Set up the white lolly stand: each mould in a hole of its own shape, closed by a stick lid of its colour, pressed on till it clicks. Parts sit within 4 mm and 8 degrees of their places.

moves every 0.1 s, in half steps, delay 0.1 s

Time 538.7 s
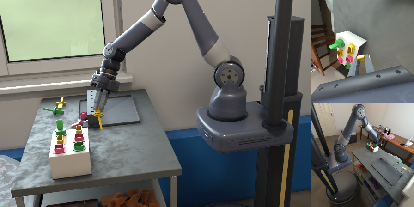C522 R440633573469587461557550565019e520525586

R434442440540456529500
R439438438537460530500
R444434436535462532500
R449432436530464532500
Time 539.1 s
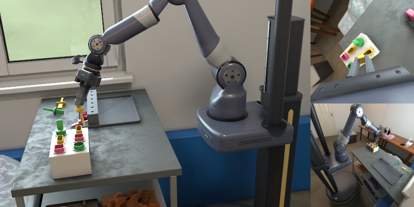C522 R426621561461589477520532593019e520525577

R454440433528468531500
R458454433526472530500
R469486444521478524500
R481518462513486516500
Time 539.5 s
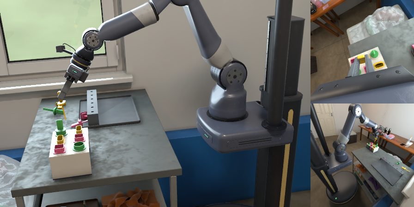C522 R415608546446583486489510599019e521525570

R492546482505492509500
R500558496
R502550501
R503534503
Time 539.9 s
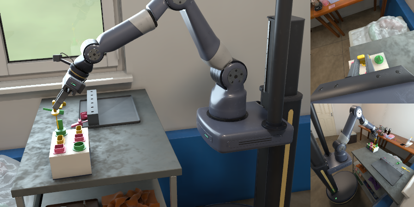C522 R410615539439578487479500598019e517529566

R503518503
hold
R502500501
hold
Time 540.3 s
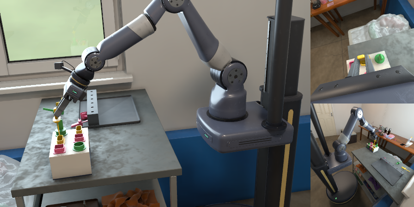C522 R411620539439578487479500598019e515530566

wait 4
R503498503
hold
R503498503
hold
hold
R501516503500498500500
R499536502
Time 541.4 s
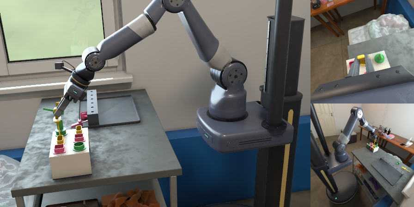C522 R411621539439578487479500598019e515530566

R499554502500498500500
R502560501
R504552502
R502536501
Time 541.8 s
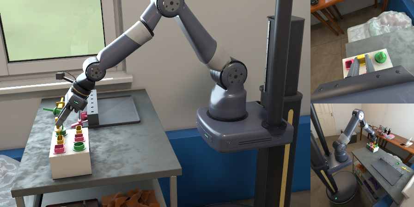C522 R410630539439578486478500597020e510534565

R502524501
R502514501
R504508502
R501504503
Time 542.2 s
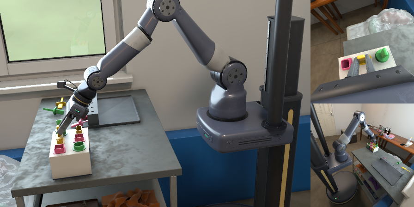C522 R410638539439578486478500597020e507537564

R501502503
hold
hold
R501510503
R503518503
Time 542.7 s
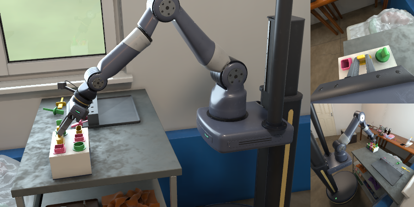C522 R411638539439578486478500597021e507537564

R503522503
R501524503
R500512504
R500502504
